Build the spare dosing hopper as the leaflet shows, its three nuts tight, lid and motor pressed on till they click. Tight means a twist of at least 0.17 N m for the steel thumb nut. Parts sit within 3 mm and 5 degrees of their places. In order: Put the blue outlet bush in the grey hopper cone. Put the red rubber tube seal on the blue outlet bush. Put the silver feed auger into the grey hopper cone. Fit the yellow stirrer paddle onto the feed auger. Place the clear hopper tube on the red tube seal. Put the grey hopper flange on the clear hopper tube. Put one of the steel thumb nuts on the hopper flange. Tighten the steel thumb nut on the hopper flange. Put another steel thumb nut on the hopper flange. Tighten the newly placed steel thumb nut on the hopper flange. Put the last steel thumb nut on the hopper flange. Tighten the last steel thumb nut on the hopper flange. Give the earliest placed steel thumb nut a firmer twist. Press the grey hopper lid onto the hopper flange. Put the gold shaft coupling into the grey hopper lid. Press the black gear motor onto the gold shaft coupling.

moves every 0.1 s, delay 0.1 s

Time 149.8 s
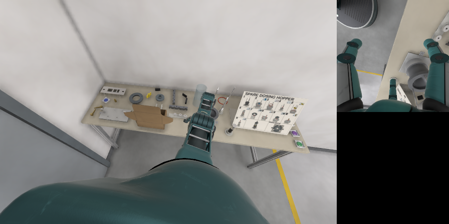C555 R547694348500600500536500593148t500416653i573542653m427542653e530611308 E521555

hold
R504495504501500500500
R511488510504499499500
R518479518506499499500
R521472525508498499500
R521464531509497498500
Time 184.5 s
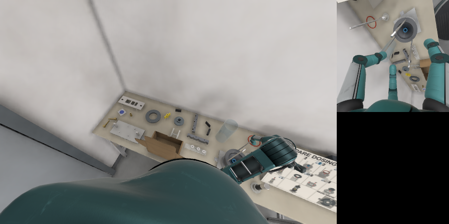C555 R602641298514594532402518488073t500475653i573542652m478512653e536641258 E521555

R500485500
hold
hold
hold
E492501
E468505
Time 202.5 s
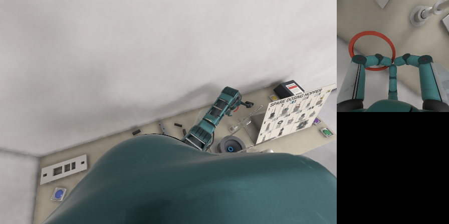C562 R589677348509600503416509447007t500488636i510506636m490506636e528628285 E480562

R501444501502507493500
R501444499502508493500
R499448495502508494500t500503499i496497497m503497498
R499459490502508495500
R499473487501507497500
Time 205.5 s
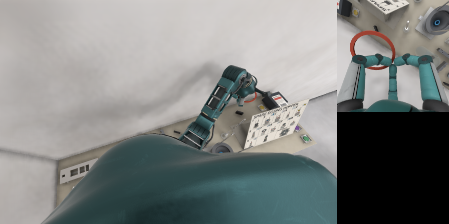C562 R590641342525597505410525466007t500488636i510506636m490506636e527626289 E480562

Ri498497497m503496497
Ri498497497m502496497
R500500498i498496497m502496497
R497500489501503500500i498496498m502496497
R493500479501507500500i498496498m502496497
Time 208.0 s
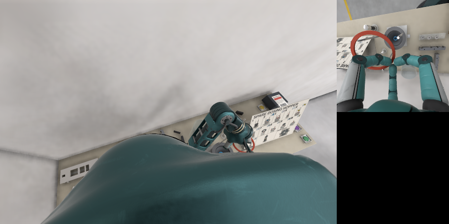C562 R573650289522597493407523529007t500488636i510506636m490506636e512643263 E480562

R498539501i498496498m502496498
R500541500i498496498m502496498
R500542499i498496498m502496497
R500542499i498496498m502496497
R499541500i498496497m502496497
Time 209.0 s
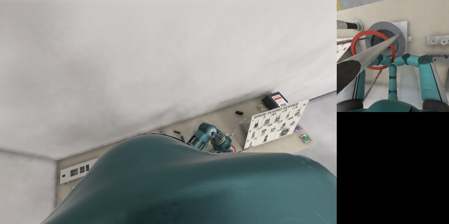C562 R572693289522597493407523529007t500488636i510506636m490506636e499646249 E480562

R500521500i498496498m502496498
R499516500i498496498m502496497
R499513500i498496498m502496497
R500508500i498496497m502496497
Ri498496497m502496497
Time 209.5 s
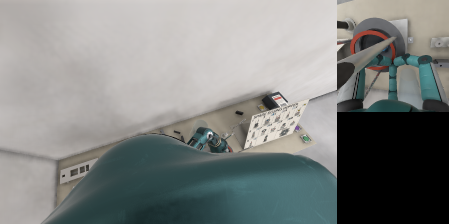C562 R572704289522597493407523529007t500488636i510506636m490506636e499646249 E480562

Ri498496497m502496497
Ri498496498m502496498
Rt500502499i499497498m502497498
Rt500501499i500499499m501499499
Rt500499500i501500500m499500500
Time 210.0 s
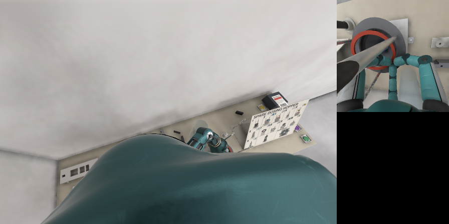C562 R572704289522597494407523529007t500488636i510506636m490506636e499646249 E480562

Rt500498500i501501500m499501500
Rt500498500i502501500m498501500
Rt500496500i504503500m496503500
hold
hold
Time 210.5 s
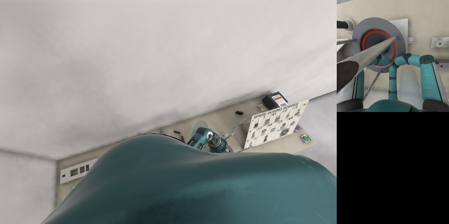C562 R572704289522597493407523529014t500484636i513507636m487507636e499646249 E480562

hold
hold
R500489500
R500477500
R500466500
R500461500
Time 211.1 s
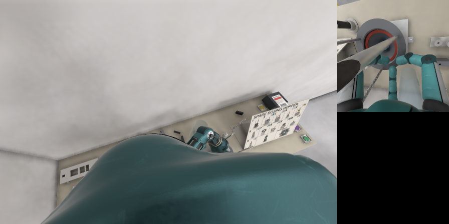C562 R572699289522597494407523528017t500483636i515508636m486508636e499646249 E480562

R500458500
R500458500
R500458500
R500458500
R500458500
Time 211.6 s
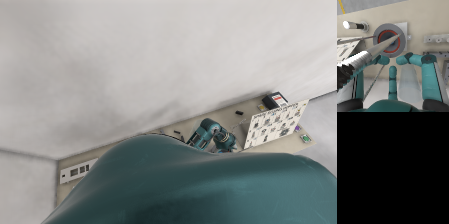C562 R572677289522597494407523529017t500483636i515508636m485508636e501646251 E480562

R501458500
R501459500
R500459500
R500459500
R500460500
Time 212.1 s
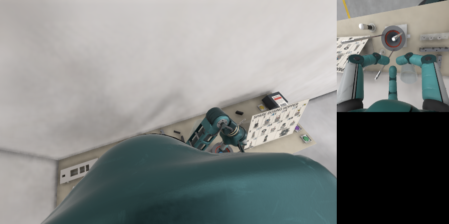C562 R572655289522597494407523528017t500483636i515508636m485508636e508644259 E480562

R501467500
R501476500
R500487500
hold
hold
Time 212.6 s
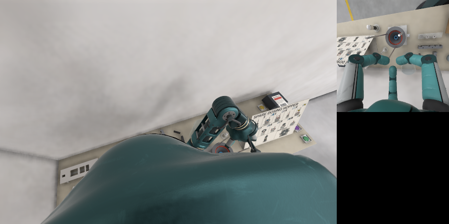C562 R572640289522597494407523529017t500483636i515508636m485508636e516640268 E480562

hold
Rt500497503i503502503m497502503
Rt500484512i515508512m485508512
Rt500464517i535520518m465520518
Rt500445513i549528513m451528513
Rt500453504i543525503m457525503
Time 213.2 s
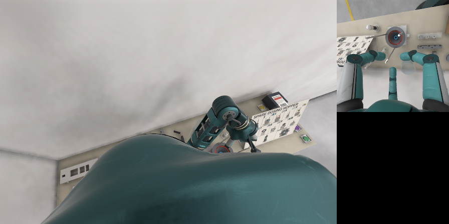C562 R572640289522597493407523528053t500465649i530517649m470517649e516640268 E480562

Rt500470497
Rt500488497
Rt500496499
hold
hold
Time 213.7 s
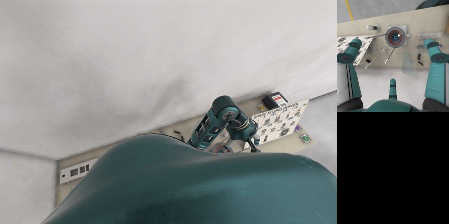C562 R572640289522597493407523528148t500416652i573542652m427542652e516640268 E480562

R503492503500499501500t500511500i495497500m505497500
R507486507500497502500t500513500i490494500m510494500
R519492517500494504500t500511500i490494500m510494500
R529503526499491505500t500507500i490494500m510494500
R535509532499489506500t500505500i490494500m510494500
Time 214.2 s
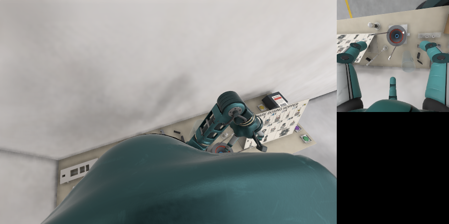C562 R576637293519598494405520524129t500428653i564537653m437537653e522637272 E480562

R537510534500488507500t500504500i490494500m510494500
R535512535502488507500t500505500i490494500m510494500
R533514535502488506500t500507500i490494500m510494500
R531515534503488506500t500508500i490494500m510494500
R528514532503489506500t500508500i490494500m510494500
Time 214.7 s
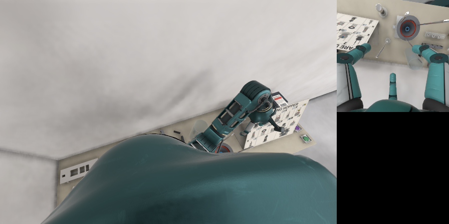C562 R594643310507600496400507504100t500437653i548528653m452528653e534629279 E480562

R522512526503491505500t500508500i490494500m510494500
R515509518502494503500t500509500i490494500m510494500
R508505509502497501500t500508500i489494500m511494500
Rt500511500i489494500m511494500
R499500500t500512500i489494500m511494500
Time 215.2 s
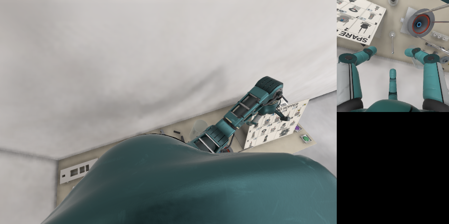C562 R604648322499600500401499490067t500450653i533519653m467519653e541621283 E480562

Rt500513500i490494500m510494500
Rt500513500i495497500m505497500
Rt500513500i496498500m504498500
Rt500502499i497498499m503498499
Rt500509496i486492494m514492494
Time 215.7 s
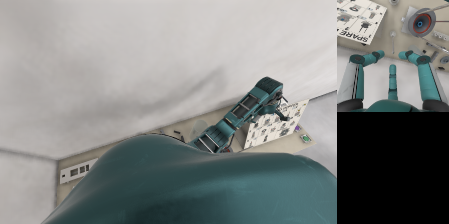C562 R604648322499600500401499490035t500471653i521512653m479512653e541621283 E480562

Rt500504500i499500500m501500500
R500502500t500503501
R500504500t500501502
R500505500
R500505500
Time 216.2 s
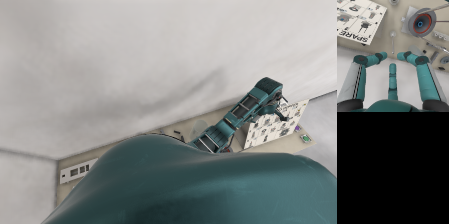C562 R604649322499600500401499490027t500476653i518511652m482511652e541622283 E480562

R500505500
R499505499
R499505499
R500505500
R500506500
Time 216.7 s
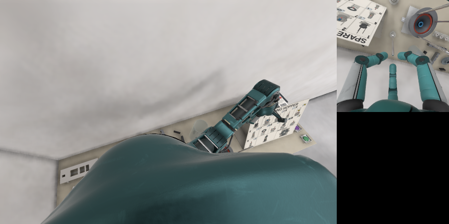C562 R603652322499600500401500490028t500477653i519511652m481511653e540623282 E480562

R500506500
R500505500
R500505500500500499500
R500505500
R500505500
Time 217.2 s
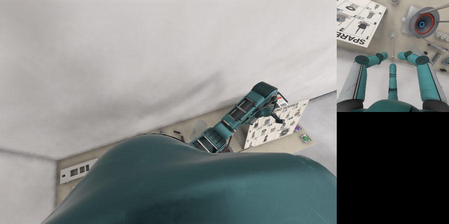C562 R604655322500600500401500490028t500477653i519511652m481511653e540624281 E480562

R500505500
R499505500
R499505500
R500505500
R500505500
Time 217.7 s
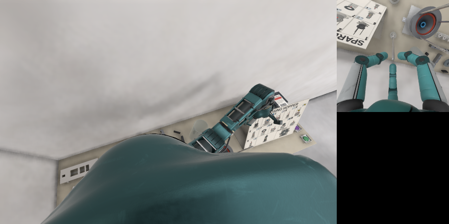C562 R603657322500600500401500490028t500477653i519511652m481511653e539624281 E480562

R500505500
R500506500
R500505500
hold
R500501500
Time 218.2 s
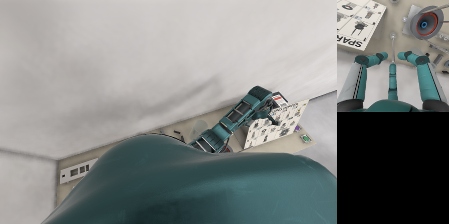C562 R604660322500600500401500490028t500477653i519511652m481511653e538625280 E480562

hold
hold
Rt500504500i498499500m503498500
Rt500506500i496497500m505497500
R500499500499499500500t500506500
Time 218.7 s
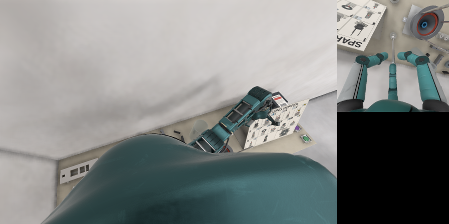C562 R604661322500600500401500490025t500480653i518511653m482510653e538625280 E480562

Rt500506500i495497500m505497500
R499500500500500500500t500506500i495497500m505497500
Rt500506500i495497500m505497500
Rt500506500i495497500m505497500
Rt500506500i495497500m505497500
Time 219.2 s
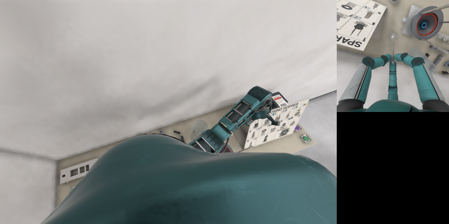C562 R603661322500600500401500489007t500489653i511506653m490506653e538625280 E480562

Rt500502499i498499499m502499499
Rt500507495i491495494m509495494
Rt500513492i484491489m517490488
Rt500517490i480488486m521488485
hold
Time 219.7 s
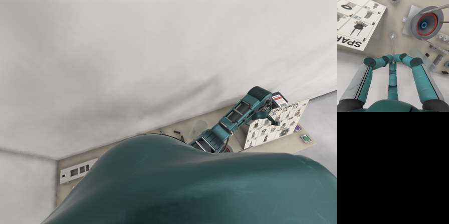C562 R603661322500600500401500489002t500492652i509505652m492505652e538625280 E480562

hold
hold
R500499500
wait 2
R500488500
R500476500
R500468500
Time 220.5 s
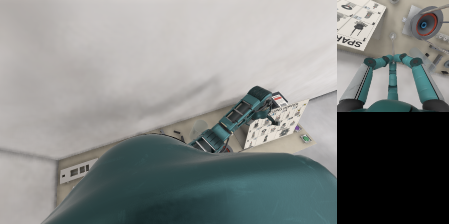C562 R603659322500600500401500489002t500492652i509505652m492505652e538625280 E480562

R498466501
R493466510500497499500
R486468520500493498500
R479468530501490498500
R475468535501489498500
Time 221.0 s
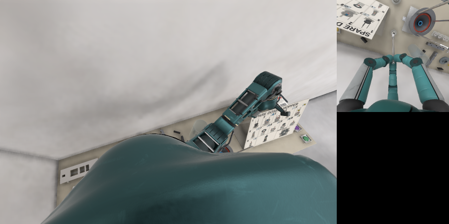C562 R601642326502600500401502485002t500492652i509505652m492505652e540620286 E480562

R473470536501490498500
R474473533501490498500
R477480525501492499500
R482487517500494500500
R490494509
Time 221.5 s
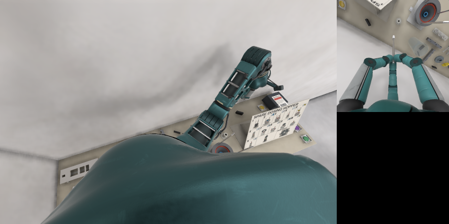C562 R588628343506600503406506467002t500492652i509505652m492505652e537614296 E480562

hold
hold
hold
hold
hold
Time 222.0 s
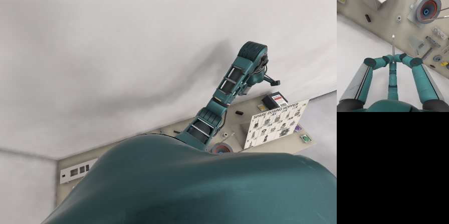C562 R585626345505600502407506465002t500492652i509505652m492505652e536613298 E480562

B494500499
B484500498
B472500497
B462500497
B452500495
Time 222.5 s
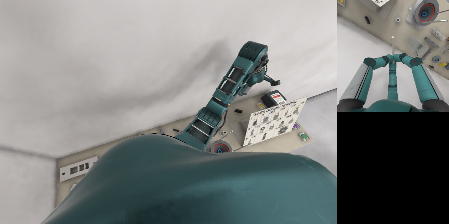C562 R586627345505600502406506465002t500492652i509505652m492505652e537613296 E480562

B444500494
B438500493
B434500493
B432501493
B432501493
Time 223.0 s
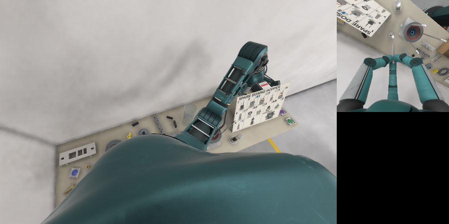C562 R585626345505600502406506465002t500492652i509505652m492505652e536613298 E480562

B434500494
B438500495
B444500494
B452500494
B461500496
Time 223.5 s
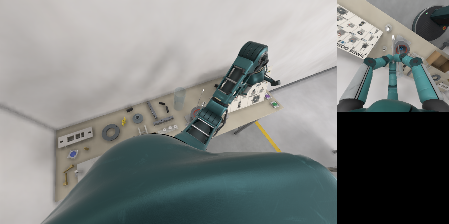C562 R585626346505600503406506465002t500492652i509505652m492505652e535613299 E480562

B471500497
B483500498
hold
hold
hold
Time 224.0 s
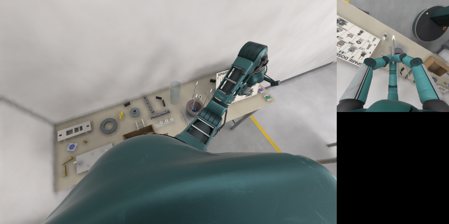C562 R585626346505600503406506465002t500492652i509505652m492505652e535613300 E480562

hold
hold
hold
R489497504499497501500
R475497512499494502500
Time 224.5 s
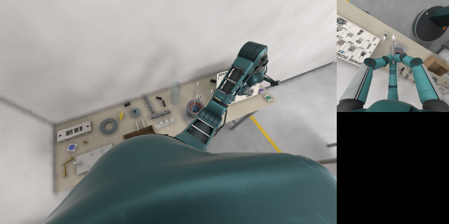C562 R585626346505600503406506465002t500492652i509505652m492505652e536613298 E480562

R462496519498491502500
R454495522497489503500
R450493523497488503500
R451493523498488503500
R455494528500488501500
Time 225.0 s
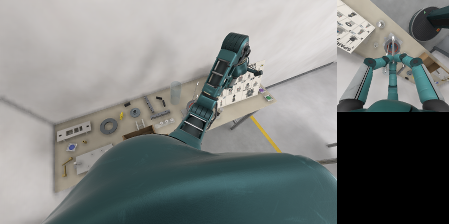C562 R566624354501600499413500450002t500492652i509505652m492505652e528612304 E480562

R460498531501489500500
R474512524501493500500
R488526512501497501500
R497531503501499501500
R500525499
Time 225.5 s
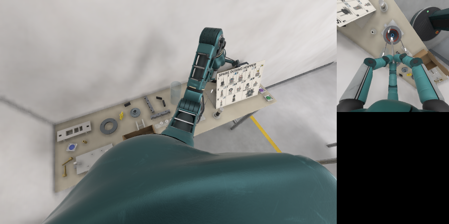C562 R549628367500600499422500437002t500492652i509505652m492505652e518612308 E480562

R501514498
R500505499
hold
hold
R500501501499500499500
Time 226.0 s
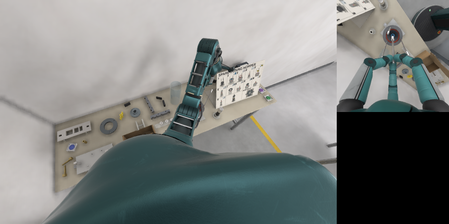C562 R549635367500600500422500437002t500492652i509505652m492505652e517616305 E480562

R500502501498500498500
R500502501
hold
hold
hold
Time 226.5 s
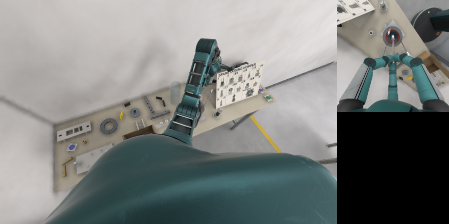C562 R549636367501600498422500437002t500492652i509505652m492505652e516616306 E480562

R500499499501500501500
R501499499502500502500
hold
Rt500515491i480489486m520489486
hold
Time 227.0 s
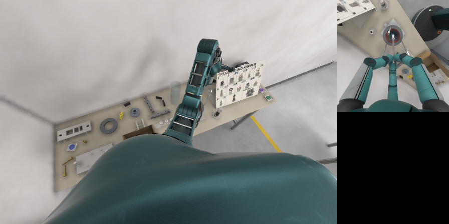C562 R549636367500600500422500437002t500492652i509505652m492505652e517616305 E480562

R499500500
hold
R499501499
R499502499500500499500
R499504500
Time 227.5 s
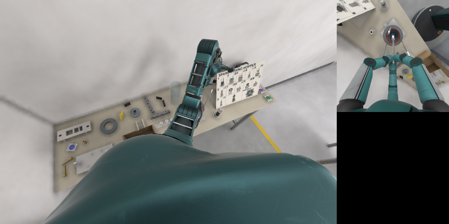C562 R549636367500600500422500437002t500492652i509505652m492505652e517617305 E480562

R499505500
R500505500
R500505500
R500506500499500500500
R500508500
